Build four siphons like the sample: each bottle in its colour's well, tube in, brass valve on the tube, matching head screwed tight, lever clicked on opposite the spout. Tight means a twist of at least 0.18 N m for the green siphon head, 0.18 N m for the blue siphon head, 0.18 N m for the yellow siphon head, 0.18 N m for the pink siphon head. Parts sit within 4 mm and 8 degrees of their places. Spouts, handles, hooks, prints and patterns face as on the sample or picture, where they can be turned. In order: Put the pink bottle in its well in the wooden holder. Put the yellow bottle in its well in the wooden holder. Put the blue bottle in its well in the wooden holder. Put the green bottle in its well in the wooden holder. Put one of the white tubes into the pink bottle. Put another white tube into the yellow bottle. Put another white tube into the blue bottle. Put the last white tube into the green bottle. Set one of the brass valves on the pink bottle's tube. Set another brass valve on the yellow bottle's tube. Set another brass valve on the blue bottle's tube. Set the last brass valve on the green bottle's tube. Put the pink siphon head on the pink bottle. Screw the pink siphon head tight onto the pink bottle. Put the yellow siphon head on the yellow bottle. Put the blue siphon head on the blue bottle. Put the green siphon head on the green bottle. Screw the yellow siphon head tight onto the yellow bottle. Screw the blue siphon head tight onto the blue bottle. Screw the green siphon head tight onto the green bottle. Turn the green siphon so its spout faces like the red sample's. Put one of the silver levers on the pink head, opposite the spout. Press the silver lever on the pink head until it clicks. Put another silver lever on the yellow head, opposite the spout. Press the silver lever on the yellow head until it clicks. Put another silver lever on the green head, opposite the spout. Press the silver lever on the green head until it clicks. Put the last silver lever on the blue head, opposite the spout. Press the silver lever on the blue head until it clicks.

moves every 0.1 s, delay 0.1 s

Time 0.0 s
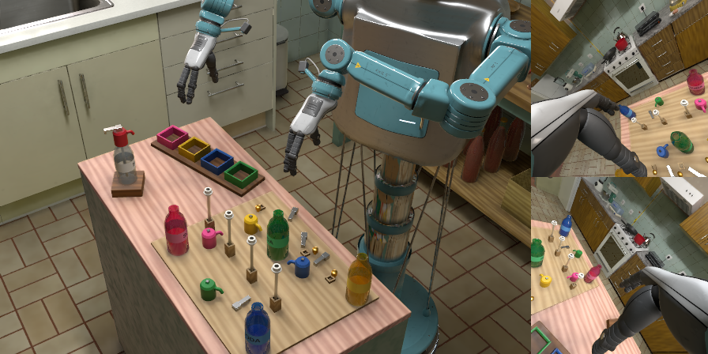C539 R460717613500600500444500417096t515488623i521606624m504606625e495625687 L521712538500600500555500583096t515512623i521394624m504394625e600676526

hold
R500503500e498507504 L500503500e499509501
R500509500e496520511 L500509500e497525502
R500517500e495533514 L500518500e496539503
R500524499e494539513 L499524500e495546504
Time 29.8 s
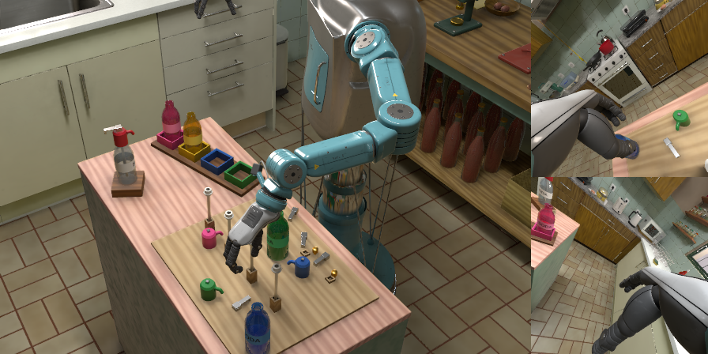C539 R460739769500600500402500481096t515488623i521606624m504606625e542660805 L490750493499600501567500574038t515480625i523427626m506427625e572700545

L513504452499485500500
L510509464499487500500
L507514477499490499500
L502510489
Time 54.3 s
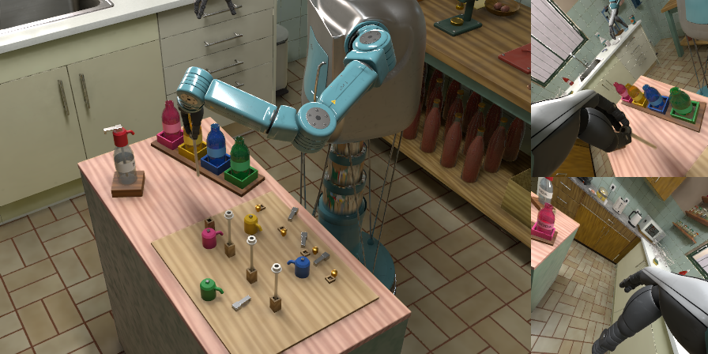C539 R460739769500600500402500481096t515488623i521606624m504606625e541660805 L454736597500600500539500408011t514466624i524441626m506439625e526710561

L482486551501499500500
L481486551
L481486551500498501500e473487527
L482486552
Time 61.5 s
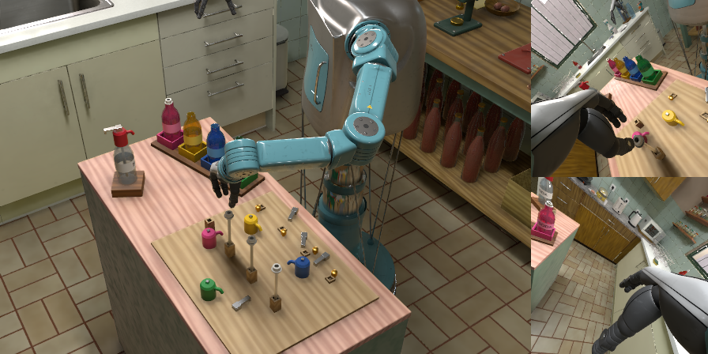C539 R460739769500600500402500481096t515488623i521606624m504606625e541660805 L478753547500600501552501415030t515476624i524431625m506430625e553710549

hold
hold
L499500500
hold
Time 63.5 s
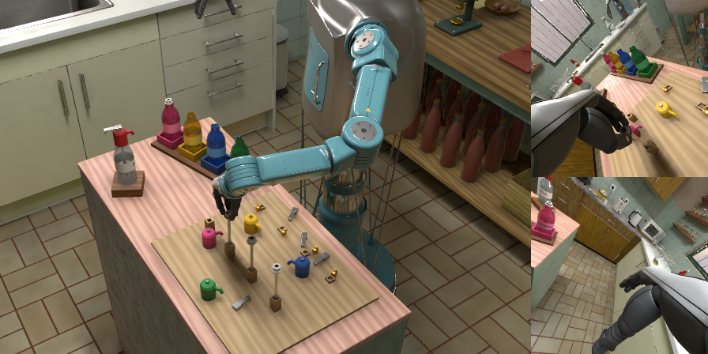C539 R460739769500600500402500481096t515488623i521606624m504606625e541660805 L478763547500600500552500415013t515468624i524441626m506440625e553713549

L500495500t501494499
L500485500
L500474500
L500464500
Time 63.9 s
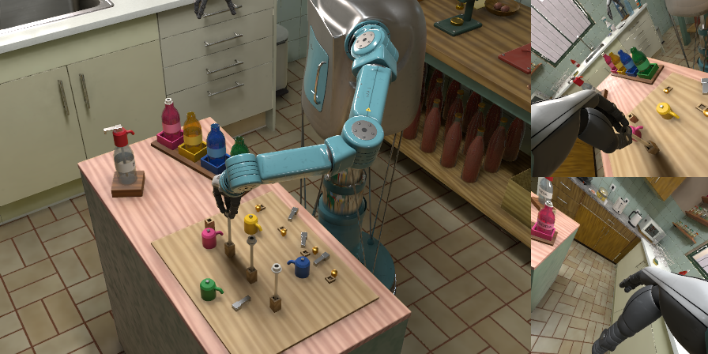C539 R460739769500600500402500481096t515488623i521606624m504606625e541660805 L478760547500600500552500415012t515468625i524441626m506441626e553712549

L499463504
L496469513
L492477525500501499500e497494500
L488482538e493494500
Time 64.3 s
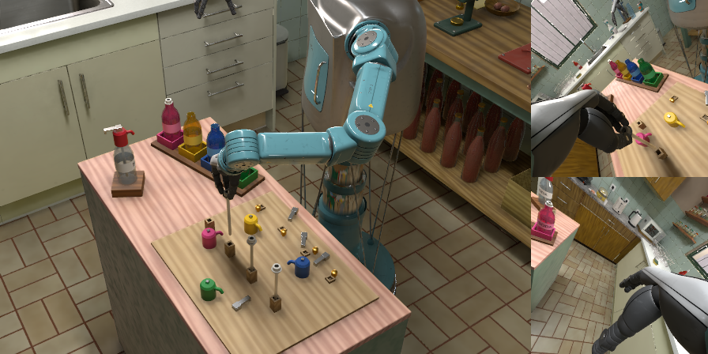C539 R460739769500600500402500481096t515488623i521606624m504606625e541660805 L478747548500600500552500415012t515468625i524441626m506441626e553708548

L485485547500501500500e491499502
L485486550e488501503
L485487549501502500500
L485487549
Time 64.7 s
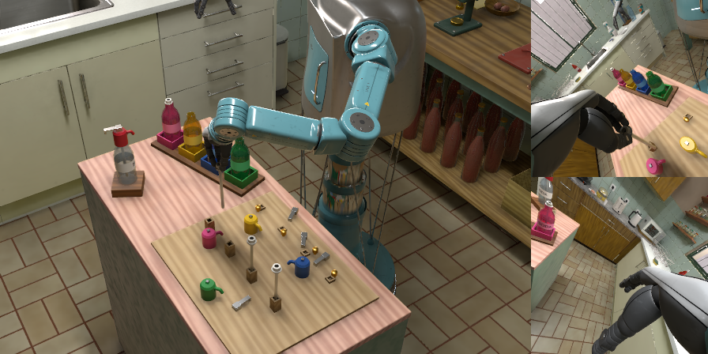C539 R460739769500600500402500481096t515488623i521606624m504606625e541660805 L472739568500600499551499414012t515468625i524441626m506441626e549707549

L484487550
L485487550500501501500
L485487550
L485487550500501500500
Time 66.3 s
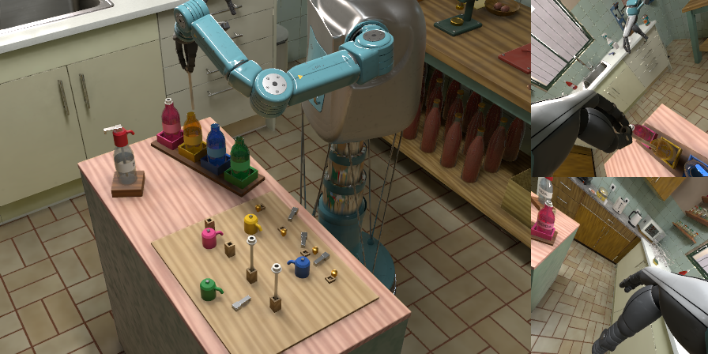C539 R460739769500600500402500481096t515488623i521606624m504606625e541660805 L448721650501600500545499411012t515468625i524441626m506441626e504702584

hold
hold
L499505500e501499498
L497510501
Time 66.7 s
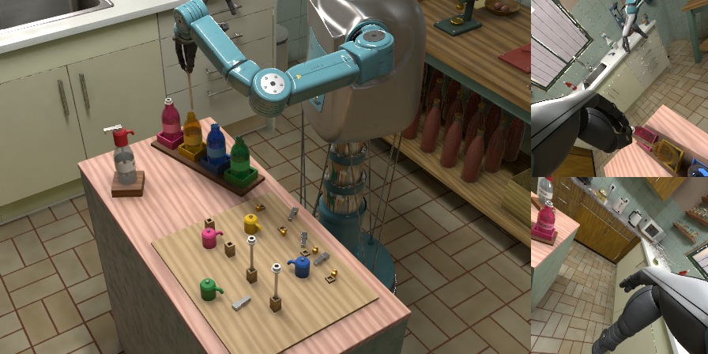C539 R460739769500600500402500481096t515488623i521606624m504606625e541660805 L447722652500600500544500410012t515468625i524441626m506441626e503703585

L498514500
L499520500
L500530499
L501538498
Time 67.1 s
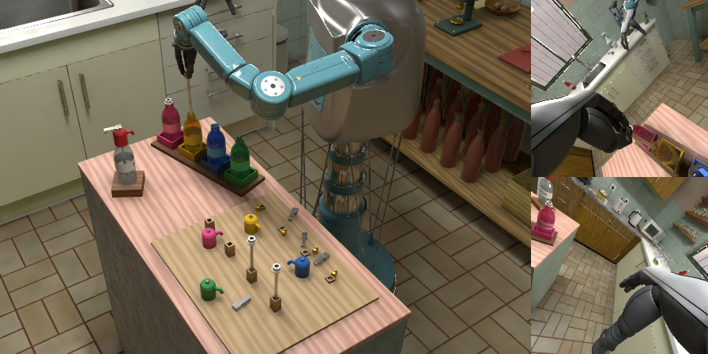C539 R460739769500600500402500481096t515488623i521606624m504606625e541660805 L446728652500600500544500410012t515468625i524441626m506441626e504705584

L501542497
L501542498
L501541499
L501538498
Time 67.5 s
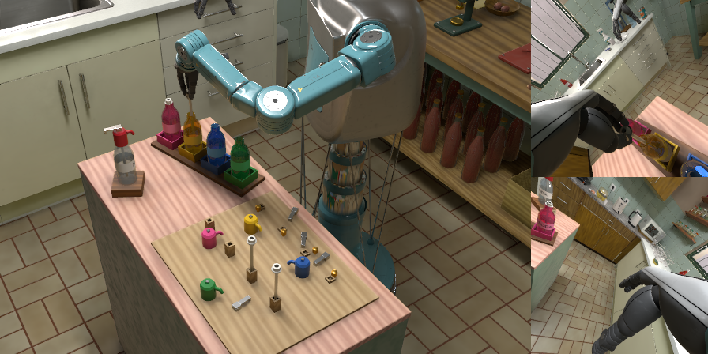C539 R460739769500600500402500481096t515488623i521606624m504606625e541660805 L447745651500600500544500410012t515468625i524441626m506441626e507715583

L500528498
L500518499
L500508500
hold
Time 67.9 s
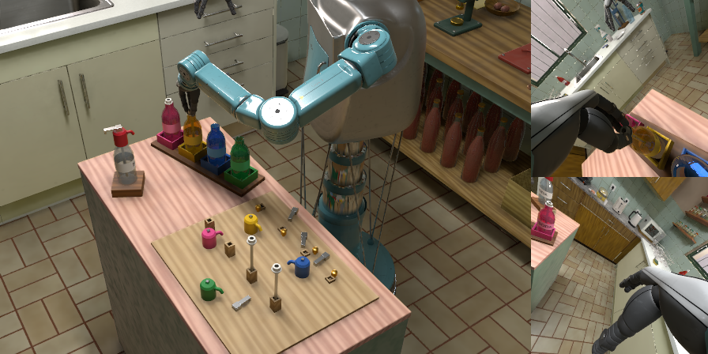C539 R460739769500600500402500481096t515488623i521606624m504606625e541660805 L447757650500600500544500410012t515468625i524441626m506441626e509721583

hold
hold
L501501500500501500500t500497499i500501499m500502499
Lt500501500i500501500m500501500
Li500499500m500499500
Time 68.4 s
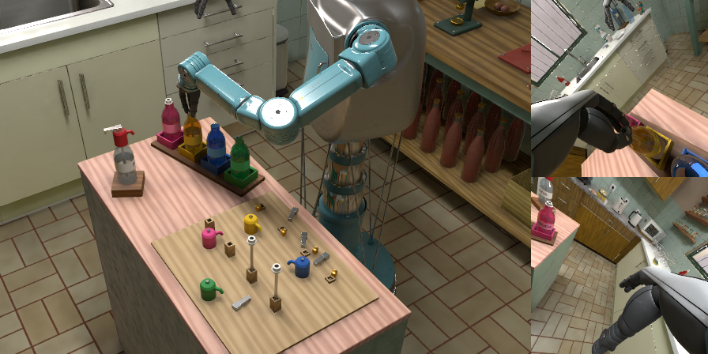C539 R460739769500600500402500481096t515488623i521606624m504606625e541660805 L447758651500600500544500410012t515468625i524441626m506441626e509722583

L500501500500499499500t500501500i500498500m500498500
Lt500502500i500497500m500497500
L500499500t500503500i500496500m500496500
L501487499t500507500i500491500m500488500
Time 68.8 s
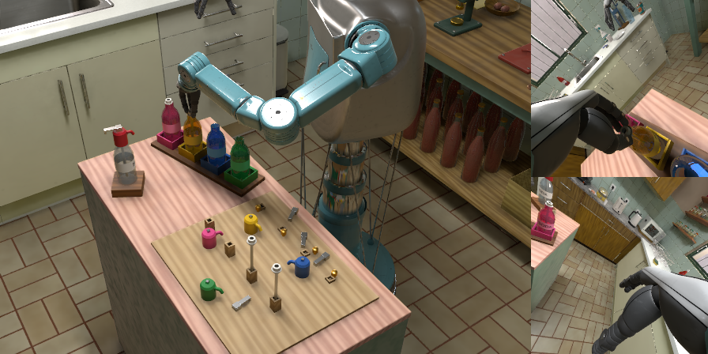C539 R460739769500600500402500481096t515488623i521606624m504606625e541660805 L447758651500600500544500410015t515470625i524440626m506440625e509722583

L502474495500499500500t500505500e498484494
L506469483500498500500m500494500
L511473470500498500500m500499500
L515484458500497500500m500501500
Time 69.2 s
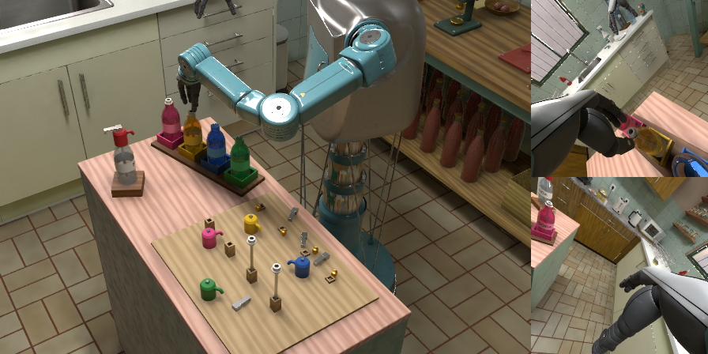C539 R460739769500600500402500481096t515488623i521606624m504606625e541660805 L448749647500600500546500411031t515476625i524431626m506429625e510717579

L518493450500497500500
L519499447500497500500t500499500m500501500
L519501448500497500500
L520503448
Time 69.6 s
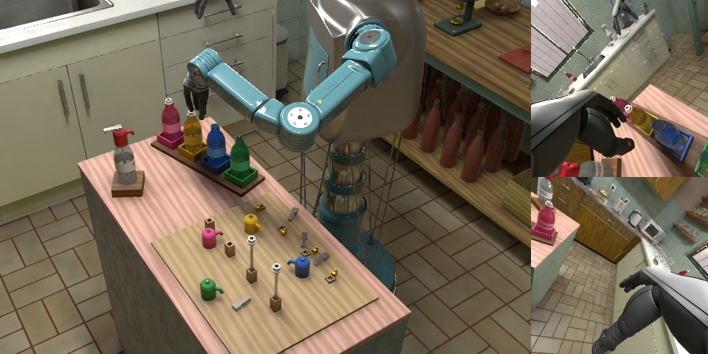C539 R460739769500600500402500481096t515488623i521606624m504606625e541660805 L455745627499600500550500413031t515476625i524431626m506430625e522716566

L519503448500498499500
L519502447500497499500
L519502447500497500500e536490480
L519502448499497500500e535488483
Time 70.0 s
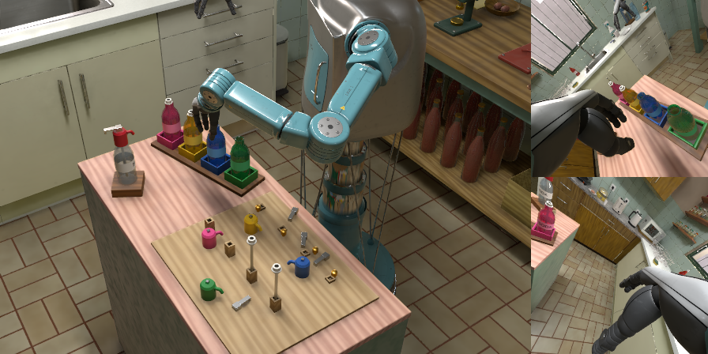C539 R460739769500600500402500481096t515488623i521606624m504606625e541660805 L463746605500600501553501415030t515475625i524431626m506431625e537714555

L519502448499497500500
L519503448500497499500
L519503447500497499500
L519502447500497500500
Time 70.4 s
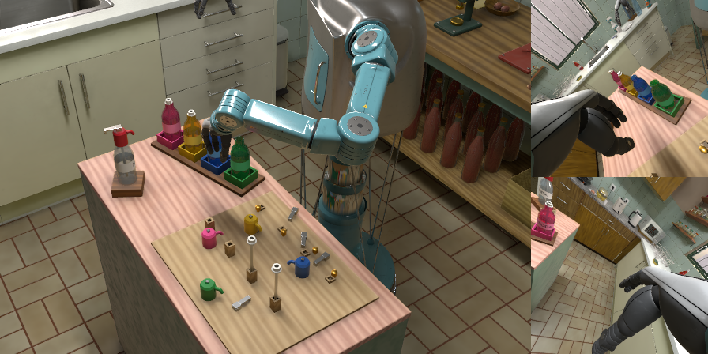C539 R460739769500600500402500481096t515488623i521606624m504606625e541660805 L472747582500600500557500418030t515475625i524431626m506431625e552710549

L520502448500497500500
L519502448500497500500
L519502448499497500500
L519502448499497500500
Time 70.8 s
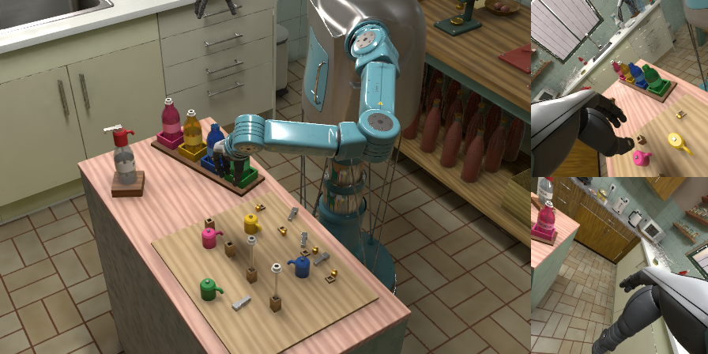C539 R460739769500600500402500481096t515488623i521606624m504606625e541660805 L480748559499600501560501420030t515475625i524431626m506431625e562706546

L519503448500497499500
L519505448500497499500
L518507451499497500500
L514512462499497500500
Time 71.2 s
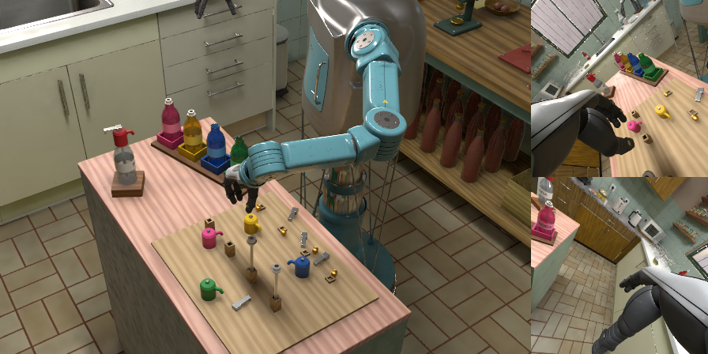C539 R460739769500600500402500481096t515488623i521606624m504606625e541660805 L487749539500600501563501423030t515475625i524431626m506431625e564705546

L509516475
L504511488
L501504497
hold
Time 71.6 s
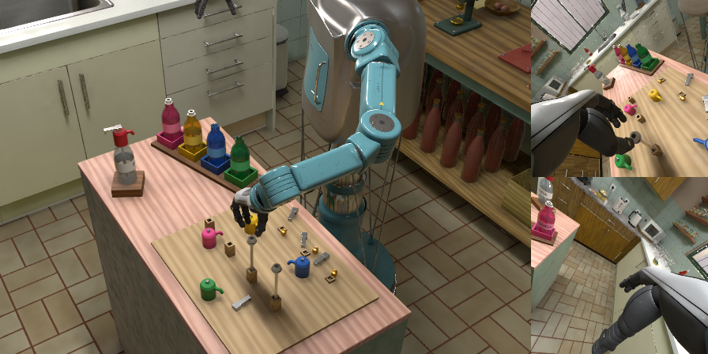C539 R460739769500600500402500481096t515488623i521606624m504606625e541660805 L492754525499600501566501425030t515475625i524431626m506431625e561707547

hold
L500508500500499499500
L499516500
L499519500e498501500
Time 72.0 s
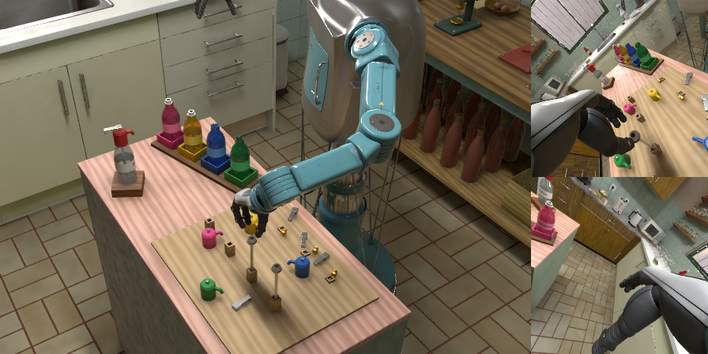C539 R460739769500600500402500481096t515488623i521606624m504606625e541660805 L493755525500600500566500425030t515475625i524431626m506431625e561707547

L500518501t500496500i500504500m500503500e500502500
L500511500t500494500i500506500m500505500
L500505500t500494500i500506500m500505500
Lt500494500i500506500m500505500
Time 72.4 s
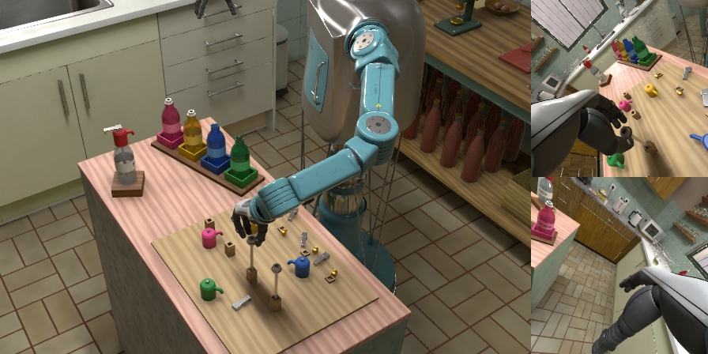C539 R460739769500600500402500481096t515488623i521606624m504606625e541660805 L492763525500600500566500425024t515472625i524434626m506433625e561709547

Lt500494500i500506500m500505500
Lt500494500i500506500m500505500
Lt500499499i500507499m500502500
Lt500496498i500502499
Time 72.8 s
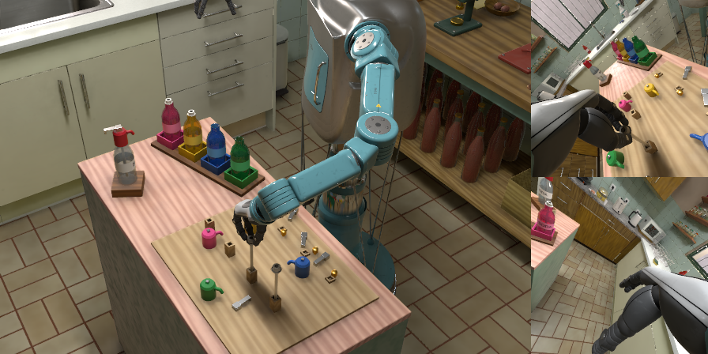C539 R460739769500600500402500481096t515488623i521606624m504606625e542660805 L492763525500600500566500425013t515467625i524440626m506438626e561709547

L500501500t501491497i499503498m500503498
Lt501492498i499501499m500502499
hold
Lt501494499
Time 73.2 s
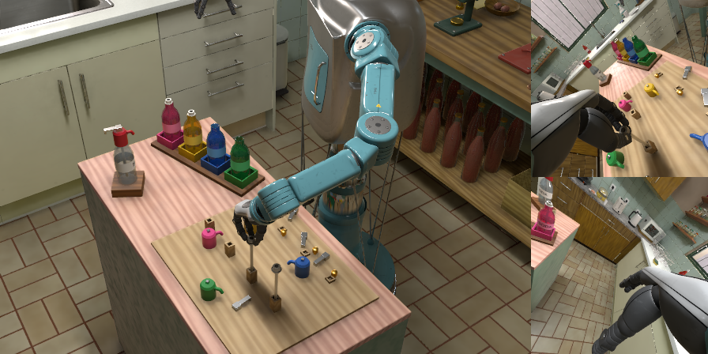C539 R460739769500600500402500481096t515488623i521606624m504606625e541660805 L492763525500600500566500425012t515467624i524441625m506439625e561709547

L500499500
L500490500
L500479500
L500467500
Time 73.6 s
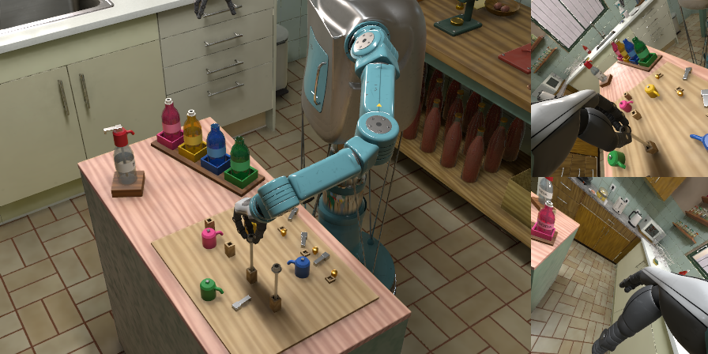C539 R460739769500600500402500481096t515488623i521606624m504606625e541660805 L492761525500600500566500425012t515466625i524441626m507438626e561708547

L499461502
L497465511
L494474522
L491480535
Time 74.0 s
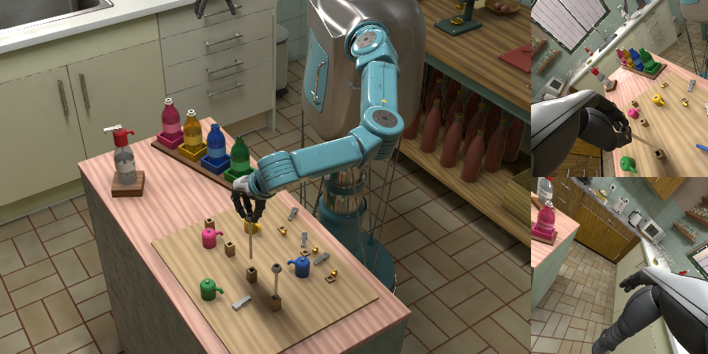C539 R460739769500600500402500481096t515488623i521606624m504606625e542660805 L492747527500600500566500425012t515466625i524441626m507438626e562704546

L488484546500500500500
L487486552
L487487553i500503499m500504498
L487487552t501494498
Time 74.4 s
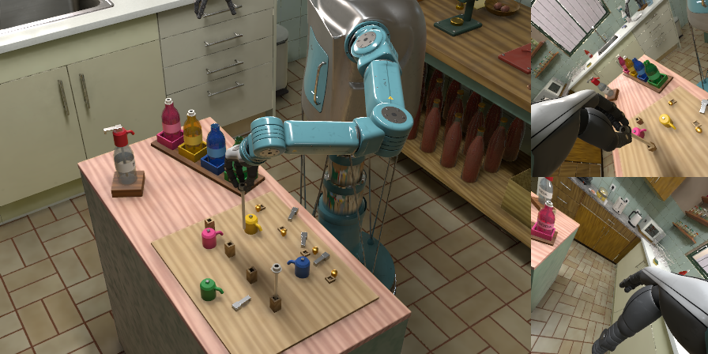C539 R460739769500600500402500481096t515488623i521606624m504606625e541660805 L487738548501600499566499425012t515466625i524441626m507438626e567702546

L487487552t501493498
L487487553i499503499e487502501
L487488554e484501501
L486488554
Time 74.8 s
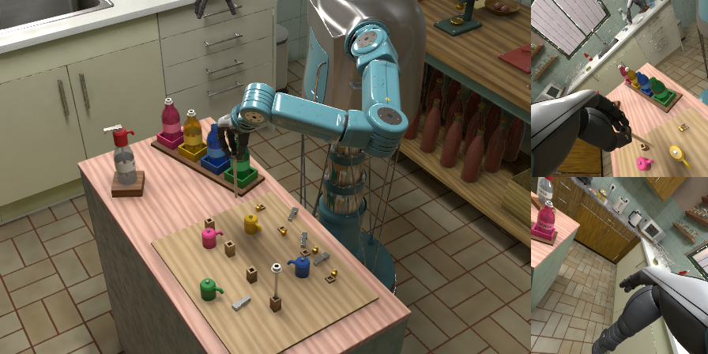C539 R460739769500600500402500481096t515488623i521606624m504606625e541660805 L481733570500600499566499425011t515466625i524441625m507438625e564702546

L487487553
L487487553
L487487553
L487487553
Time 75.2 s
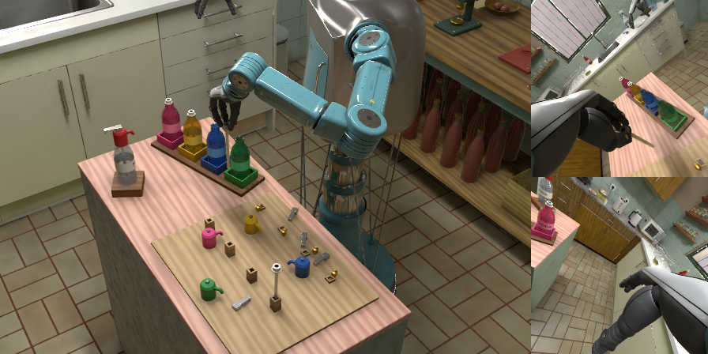C539 R460739769500600500402500481096t515488623i521606624m504606625e542660805 L476728594500600499566499425011t515466625i524441625m507438625e553704548

L487487554
L487488554
L487488553
L487489553
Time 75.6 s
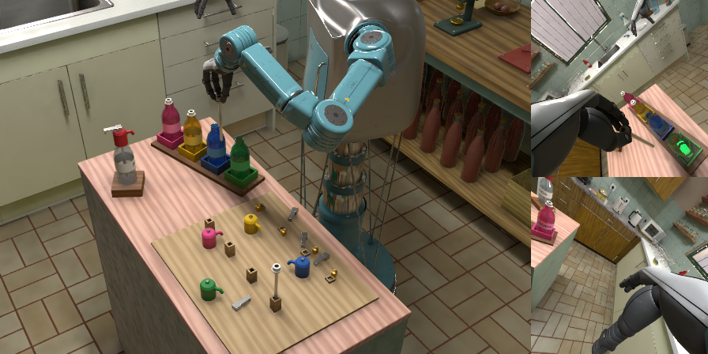C539 R460739769500600500402500481096t515488623i521606624m504606625e542660805 L470722617500600500566499425011t515466625i524441625m507438625e535705554

L488493550
L491501539
L494508525
L497508511
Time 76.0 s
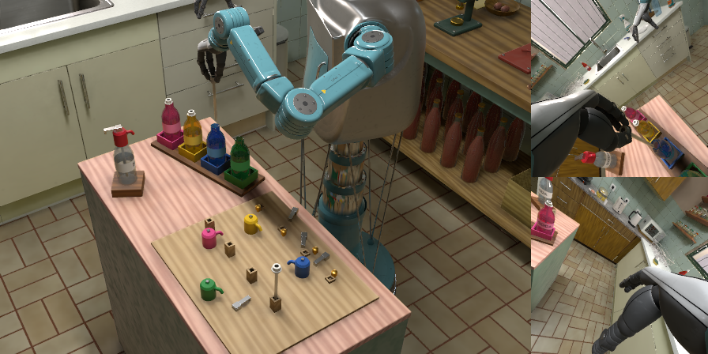C539 R460739769500600500402500481096t515488623i521606624m504606625e542660805 L466721636500600499566499425011t515466625i524441625m507438625e519704564

hold
hold
hold
L500504498
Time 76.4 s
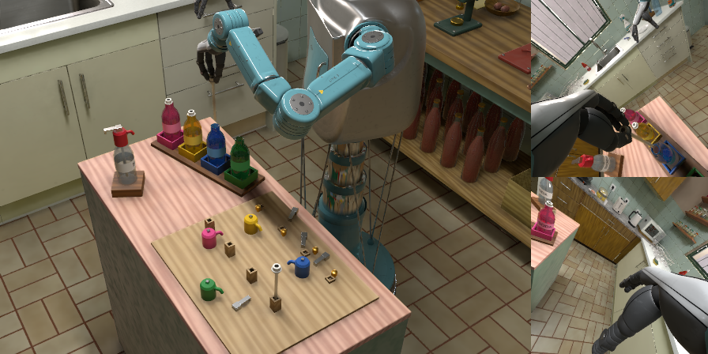C539 R460739769500600500402500481096t515488623i521606624m504606625e542660805 L466722637500600500566500425011t515466625i524441625m507438625e518705566

L499509496
L499514496
L499519498e506506497
L500528499
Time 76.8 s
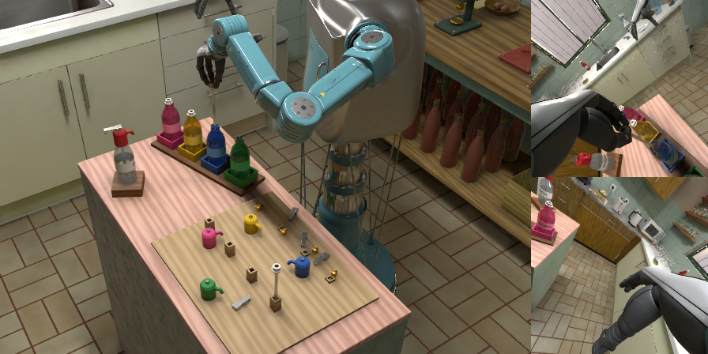C539 R460739769500600500402500481096t515488623i521606624m504606625e542660805 L465727636500600500566500425011t515466625i524441625m507438625e519707565

L501534499
L501524500
L500509500
hold
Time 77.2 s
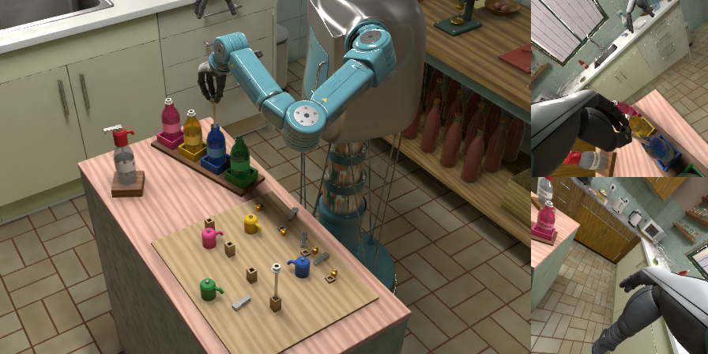C539 R460739769500600500402500481096t515488623i521606624m504606625e541660805 L465737636500600500566500425011t515466625i524441625m507438625e522712564

hold
L500518499
L500536499
L500543499
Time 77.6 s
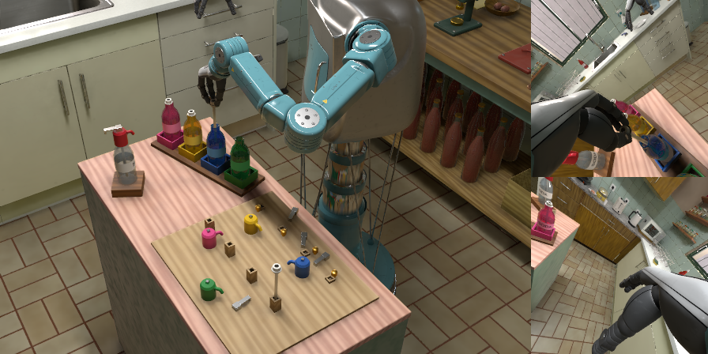C539 R460739769500600500402500481096t515488623i521606624m504606625e541660805 L465743636500600500566500425011t515466625i524441625m507438625e523714564

L500539499
L500529499
L500518499
L500508500
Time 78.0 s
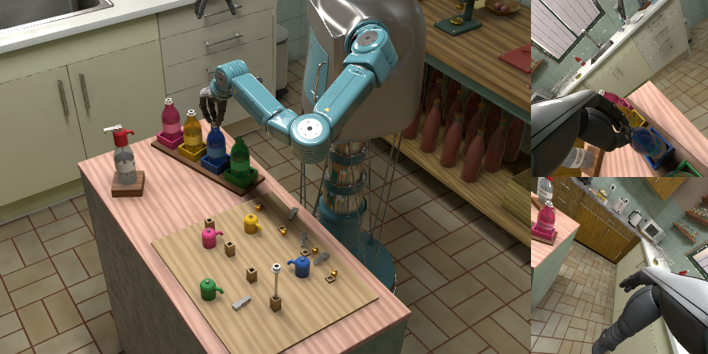C539 R460739769500600500402500481096t515488623i521606624m504606625e541660805 L465757636500600500566500425011t515466625i524441625m507438625e527721564

hold
hold
L500500500500501500500t501497499i500501500m500502499
Lt500499500i500500501m500500501
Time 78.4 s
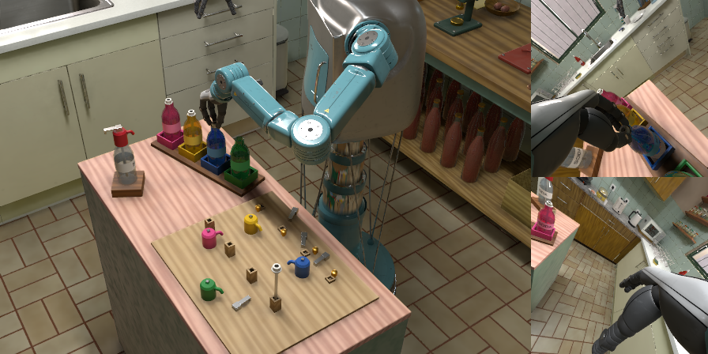C539 R460739769500600500402500481096t515488623i521606624m504606625e541660805 L465758636500600500566500425011t515466625i524441625m507439625e527722564

Lt500501500i500499500m500499500
L500500500500499500500t500502500i500498500m500498500
Lt500502500i500497500m500497500
L500498500t500503500i500497500m500496500
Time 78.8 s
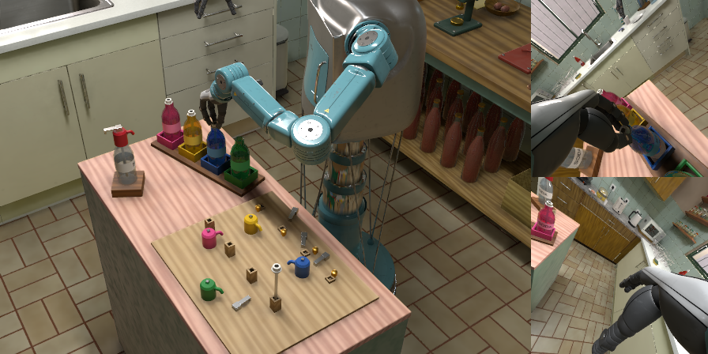C539 R460739769500600500402500481096t515488623i521606624m504606625e541660805 L465758635500600500566500425015t515468625i524440626m507437625e527722564

L500487499500499500500t500508500i500491500m500492500
L501475496i500493500m500495500
L505471485500497500500t500505500
L509474472500496500500
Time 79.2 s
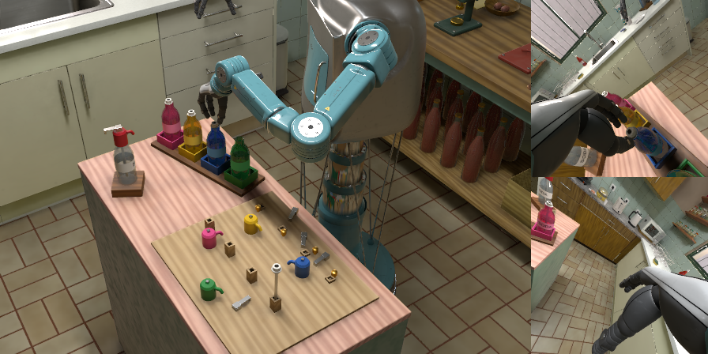C539 R460739769500600500402500481096t515488623i521606624m504606625e541660805 L465753635500600500567500426028t515474625i524432626m507431625e527720563

L513483460500495500500
L515492452500495499500e537485476
L516499449500495499500e543485477
L516501449500495500500
